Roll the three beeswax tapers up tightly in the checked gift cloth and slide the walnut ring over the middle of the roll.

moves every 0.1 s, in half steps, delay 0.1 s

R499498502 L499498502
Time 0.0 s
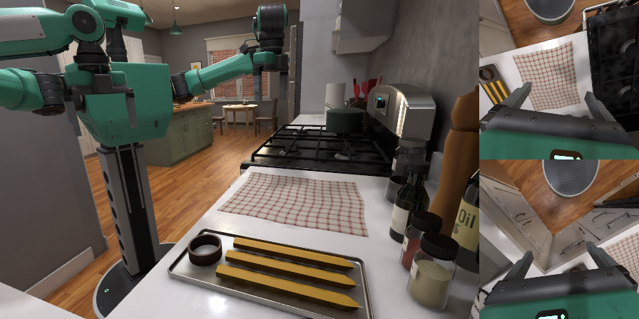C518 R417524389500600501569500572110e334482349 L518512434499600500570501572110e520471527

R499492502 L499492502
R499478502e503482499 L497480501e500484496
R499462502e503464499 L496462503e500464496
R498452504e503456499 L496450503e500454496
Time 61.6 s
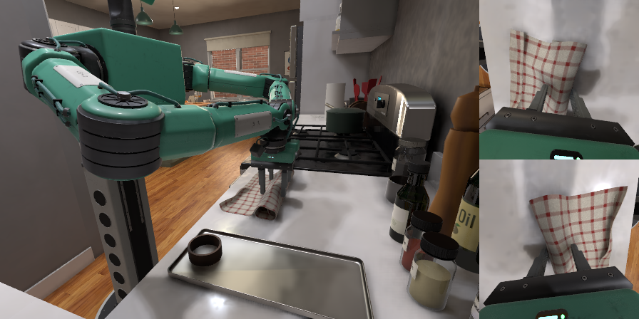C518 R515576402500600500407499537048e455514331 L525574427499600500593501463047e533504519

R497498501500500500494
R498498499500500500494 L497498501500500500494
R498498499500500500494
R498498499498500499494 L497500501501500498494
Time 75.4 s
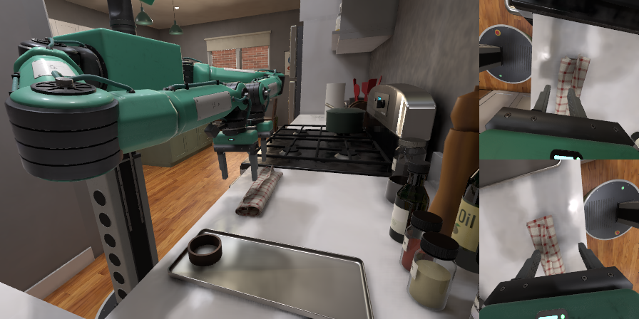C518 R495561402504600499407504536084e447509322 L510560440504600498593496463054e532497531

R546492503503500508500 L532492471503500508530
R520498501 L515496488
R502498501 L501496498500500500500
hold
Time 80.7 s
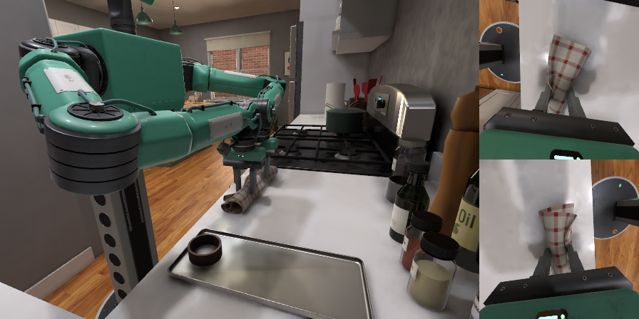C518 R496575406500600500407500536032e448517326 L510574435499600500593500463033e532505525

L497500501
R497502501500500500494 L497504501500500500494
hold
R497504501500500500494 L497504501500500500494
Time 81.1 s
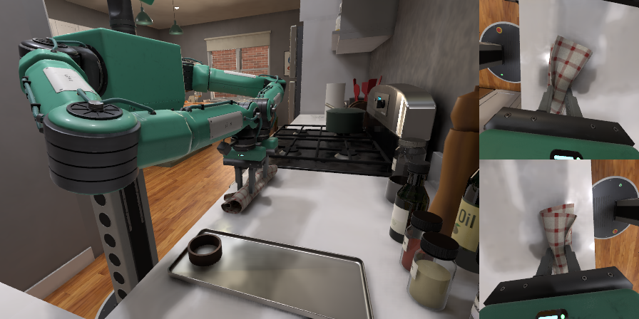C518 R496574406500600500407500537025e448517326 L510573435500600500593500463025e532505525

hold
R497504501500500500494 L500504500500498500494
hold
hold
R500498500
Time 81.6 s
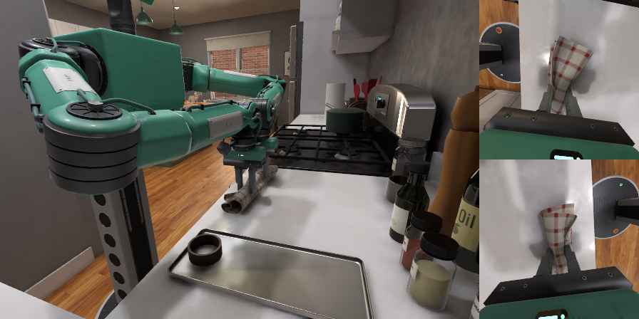C518 R496574406500600500407500537024e448517326 L510573435500600500593500463024e532505525

L497504501
R497500501
hold
R497498501
hold
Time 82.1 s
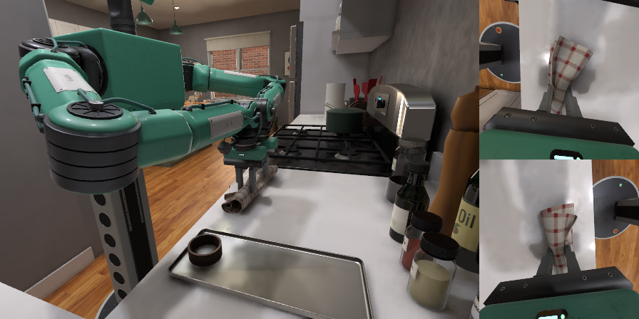C518 R497574406500600500407500537024e448516326 L510573435500600500593500463024e532505525

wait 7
R497498501500500500510
R497498501500500500509
hold
hold
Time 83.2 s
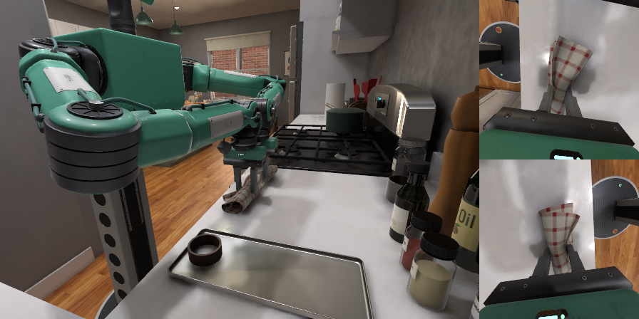C518 R496574406500600500407500537033e448516326 L510573435500600500593500463024e532505525

hold
R500500500
R496492498
R492474498
R485460490500500500496
R472456479
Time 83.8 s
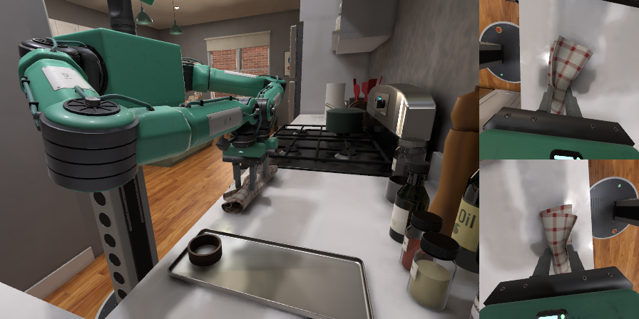C518 R495569405500600500407500537033e448514325 L510573435500600500593500463024e532505525

R470464476500500500497
R481480484
R494492495
L499504502
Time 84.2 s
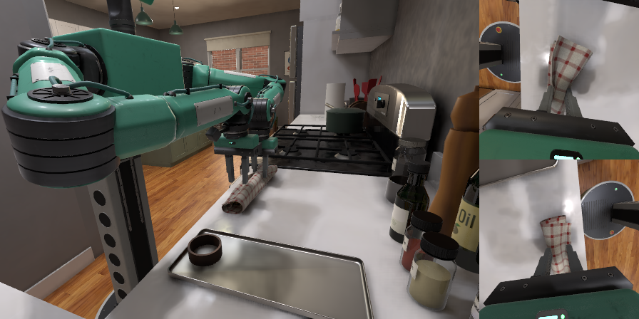C518 R491565401500600501407500537030e444512321 L509573435500600500593500463024e532505525

hold
hold
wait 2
L497498501
hold
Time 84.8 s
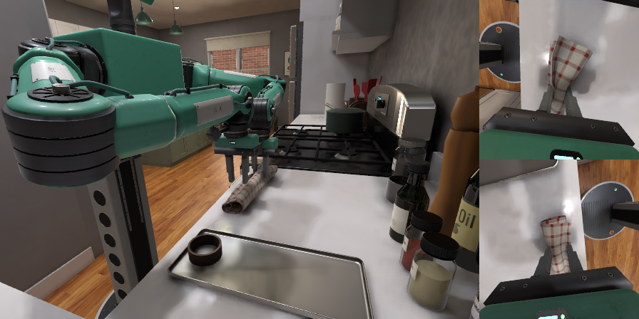C518 R491564401500600500407500537030e444512321 L510573435500600500593500463024e532505525

hold
hold
hold
L497498501
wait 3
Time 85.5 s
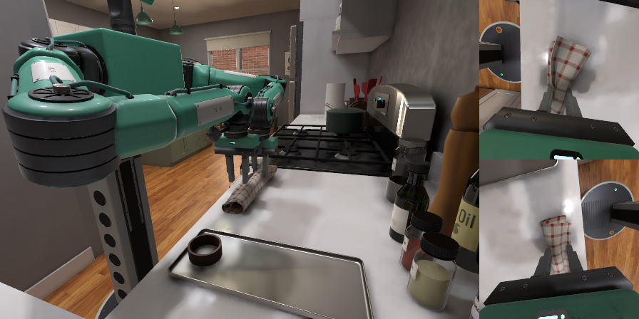C518 R491565401500600500407500537030e444512321 L510573435500600500593500463024e532504525

R488472471486478493540 L499500502500500500510
R476448441469456486540 L497496501500500500512
R472446426462446483540 L496480498
R472462426462444483539 L491464491497500501517
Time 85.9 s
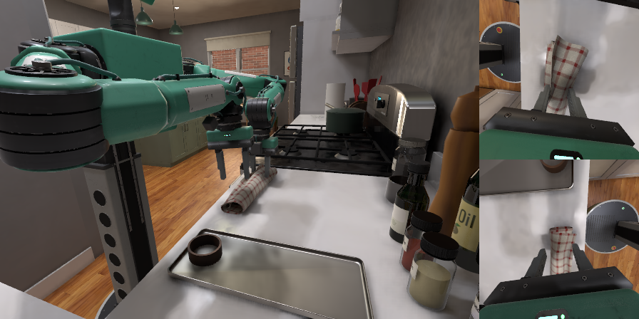C518 R488557391510598484401512511071e441503317 L509571435500600500593500463036e532504525

R475476425462444483500 L481458466484500505500
R475486425462444483500 L469462442469500513508
R475490425460442482500 L461478422458500517500
R477492426460442482500e415470459 L456498413455500518500
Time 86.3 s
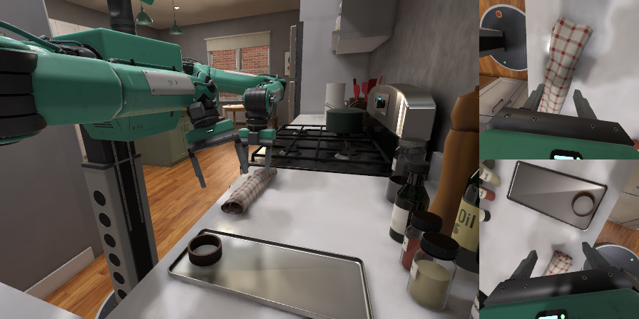C518 R484553377530590469407520470092e432497311 L505564426493599484593501463061e532504525

R478496428460442482500 L461516422461502514500
R478502428460442482500 L470526440472500511500
R485508445469456486500 L480536459486500506500
R493506474484478492500 L488540476495500502503e495524479
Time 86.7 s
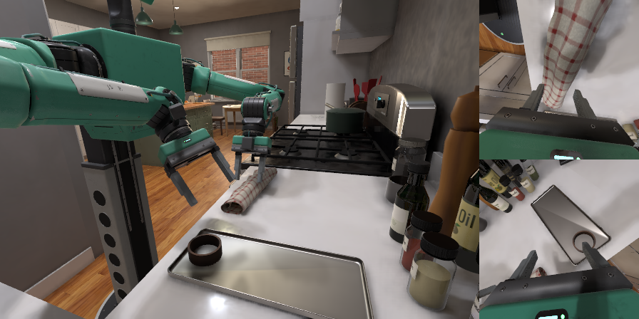C518 R479553361555575463431516429092e411493302 L498568411484591461593501463061e530514523

L496526491
hold
hold
hold
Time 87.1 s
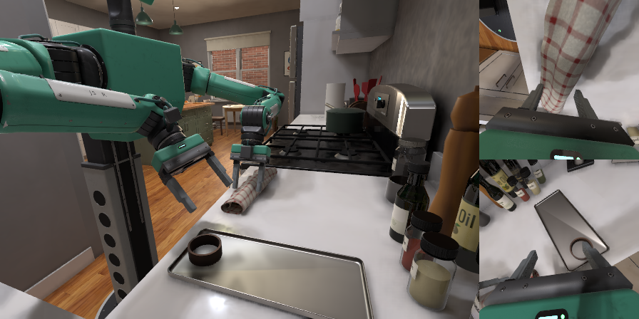C518 R479554359559572464435515425092e404493300 L497573408484591461593500463064e529518520

L497500501
hold
hold
hold
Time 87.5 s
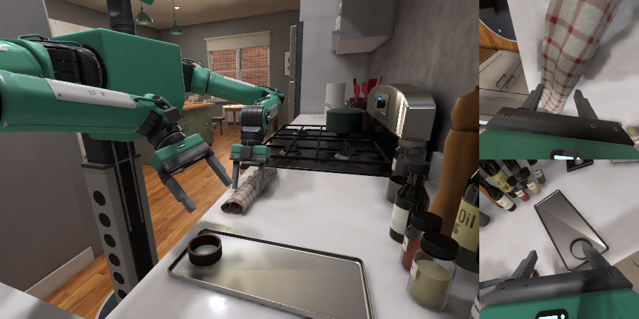C518 R479554359559572464435515425092e404493300 L497573408484591461593500463064e529518520

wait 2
R498498504 L498496504
R500498504
L501498503
hold
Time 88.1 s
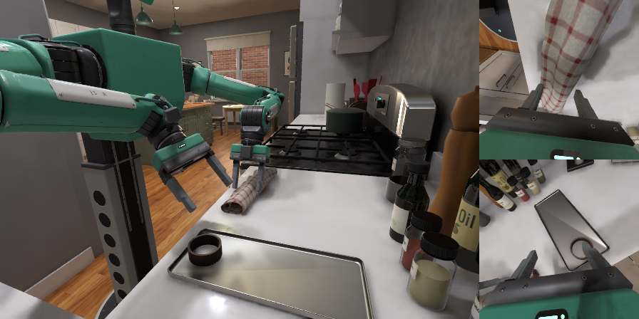C518 R479554360559572464435515425092e404493300 L497573408484591461593500463064e529518520

hold
R499508484488486496500 L497508496
R501520467478470491500 L496518494500500500497
R503526459474464489500 L496518491
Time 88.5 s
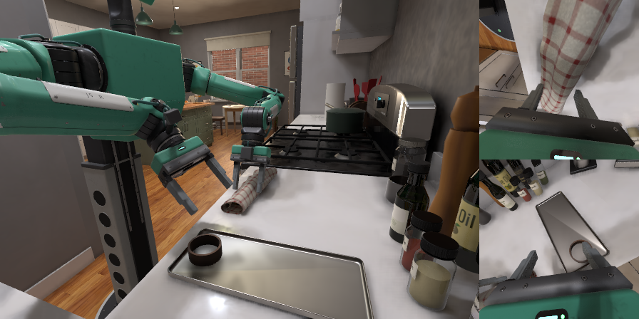C518 R480555357562569464441512420092e402493300 L497574408484591461593500463062e529518520

R502526461477464488500 L497514492
R498528468480470490500 L497510496
R491532478484476492500 L498508499500500500494
R484536487 L497504501
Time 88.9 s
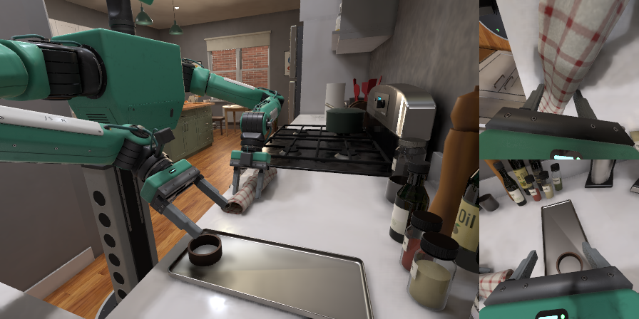C518 R480563349576558471464501407092e383495299 L497577406484591461593500463055e528520518

R480536495496496498500e488508501 L499502502500500500494
R486522497
R495506502 L499500502500500500494
hold
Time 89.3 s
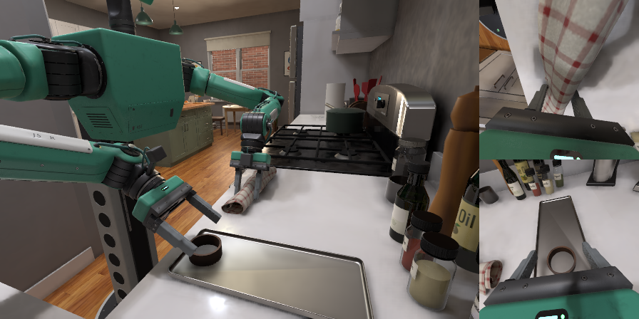C518 R477568347577557472466500406092e381496299 L497578406484591461593501463045e528520518

L499500502498500499494
hold
L499500502501500498494
hold
